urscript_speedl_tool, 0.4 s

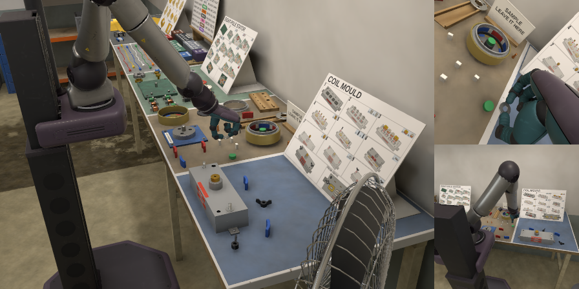R 6 625 1236, 0 100 0, 93 0 38, 8, tips 17 31 107, 18 61 108, 6 45 65, -10 42 58, -22 41 52. Base. Camera 706, -2 46 89, 100 4 0

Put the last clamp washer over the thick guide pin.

speedl(in_tool([-0.160, -0.182, 0.000, 0.00, 0.00, 0.09]), a=5)
rq_move(255)
set_thumb([0.000, -0.003, 0.000])
set_index([0.000, 0.000, 0.000])
set_middle([0.000, -0.001, 0.003])
set_ring([0.000, -0.001, 0.003])
set_little([0.000, 0.000, 0.000])
set_base([0.000, 0.000, 0.000])
